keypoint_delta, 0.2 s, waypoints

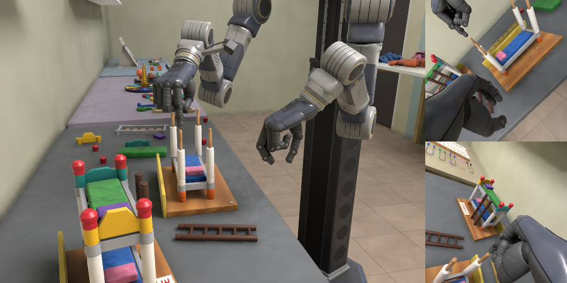R -76 214 789, -2 97 -22, -42 -21 -88, 0, tips 21 45 80, 17 48 125, 6 43 75, -10 40 66, -22 39 60. L 147 294 769, 0 100 0, 100 0 -1, 25, tips 15 -27 124, 23 -67 126, 7 -67 125, -10 -40 66, -21 -39 59. Base. Camera 426, 0 32 95, 100 1 0

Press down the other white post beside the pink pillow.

R499509501502501501502501501t500499501i499501500m500500500r500500500l501500500 L500500501504499500495499500t500501500i501499500r500500500l500500500 B500500500
